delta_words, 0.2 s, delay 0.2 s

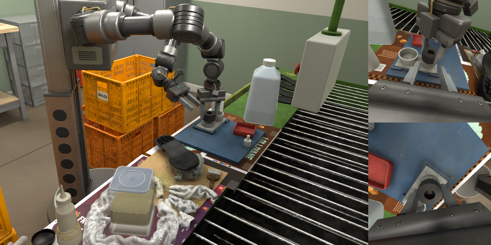R 138 562 1175, 0 100 0, -96 0 -29, 53. L 73 539 1216, 76 42 -49, -54 0 -84, 48. Base. Camera 1438, 2 46 89, 100 -5 0

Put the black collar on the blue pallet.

R away 1 ccw 34 close 10 L right 0 tipaway 0 B500500500
